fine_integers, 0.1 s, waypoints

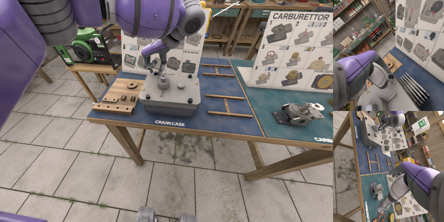R 348 -385 242, 27 -32 -91, 76 65 0, 96, tips 15 -12 123, 21 106 124, 4 106 125, -13 107 122. L 597 110 106, 2 5 -100, -24 -97 -5, 10, tips 15 -29 124, 16 -65 125, 6 -43 74, -10 -40 66. Base. Camera 184 10 360, 63 8 -77, 13 -99 0
34786,-38548,24240,11519,24795,-2547,9600,1499,-1205,12306,2111,10566,12424,395,10633,12532,-1254,10669,12163,59655,11040,10613,-30703,3691,-154,1010,1534,-2889,12413,1551,-6473,12524,612,-4325,7402,-988,-4006,6591,0,0,0

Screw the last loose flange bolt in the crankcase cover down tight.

34796,-38477,24300,11514,24774,-2519,9600,1492,-1200,12307,2112,10562,12425,393,10631,12533,-1256,10666,12164,59753,11043,10560,-30661,3950,-73,977,1528,-3095,12413,1545,-6263,12521,619,-4336,7284,-986,-4006,6601,6,-4,-6
